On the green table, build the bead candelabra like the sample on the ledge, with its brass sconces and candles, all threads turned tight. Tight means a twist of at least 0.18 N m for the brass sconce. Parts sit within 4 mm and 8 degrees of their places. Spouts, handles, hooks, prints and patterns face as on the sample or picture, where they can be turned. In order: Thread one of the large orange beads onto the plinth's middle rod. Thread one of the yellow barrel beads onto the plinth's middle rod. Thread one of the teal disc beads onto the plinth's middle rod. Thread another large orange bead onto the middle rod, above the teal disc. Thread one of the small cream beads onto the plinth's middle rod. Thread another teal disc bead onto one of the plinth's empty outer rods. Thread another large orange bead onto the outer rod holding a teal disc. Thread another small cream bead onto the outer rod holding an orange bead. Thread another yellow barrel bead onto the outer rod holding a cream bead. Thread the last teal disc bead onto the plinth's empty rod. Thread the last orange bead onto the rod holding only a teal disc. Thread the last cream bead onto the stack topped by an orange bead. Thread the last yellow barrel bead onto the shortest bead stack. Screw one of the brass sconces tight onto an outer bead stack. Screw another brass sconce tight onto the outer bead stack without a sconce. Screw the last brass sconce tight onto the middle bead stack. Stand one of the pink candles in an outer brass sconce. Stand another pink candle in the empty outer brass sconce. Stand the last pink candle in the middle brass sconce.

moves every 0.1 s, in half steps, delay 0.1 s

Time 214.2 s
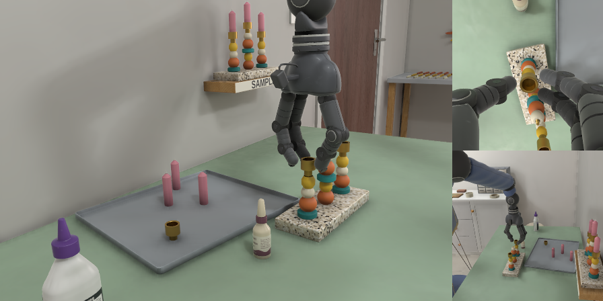C515 R536549414500600500442500581031t500473677i515526678m485526678e618421471

R500496498500486500500
R499498494500488500500e498486492
R500502490500486500500e488434460
R501498496500486500500e482386426
R503492503500492500500e492400434
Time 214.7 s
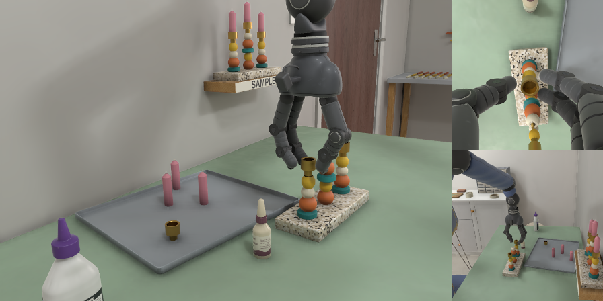C515 R536550413500600500432500573031t500473677i515526678m485526678e616414467

Re501456471
hold
hold
hold
hold
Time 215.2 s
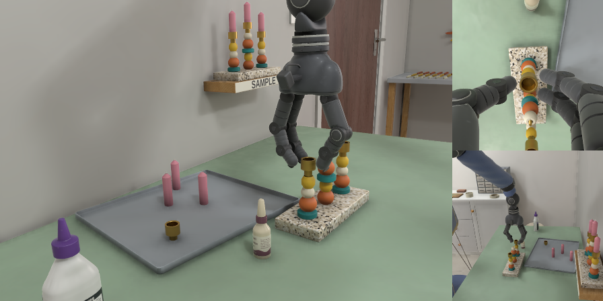C515 R536550414500600500431500572031t500473677i515526678m485526678e615401458

R501494496
R501496496
hold
hold
hold
R500496498500502500500t500505500i500495500m500495500e503514512
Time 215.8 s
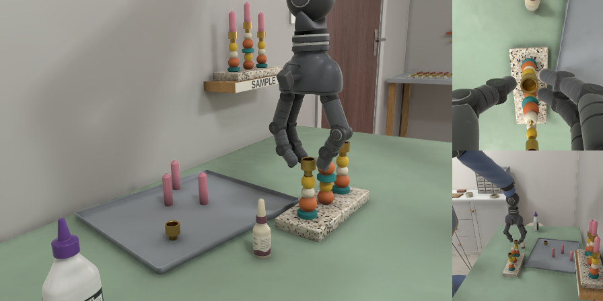C515 R536549414500600500431500572031t500473677i515526678m485526678e615401458

R500498498500504500500m500490500e504522517
R500498498500508500500t500505500i500495500m500494500e505526521
R501498498502510500500t500505500i500495500m500495500e503528522
R501498498502518500500t500505500i500495500m500497500e505538528
R500498498500532500500t500502499i500499499m500499499e509554537
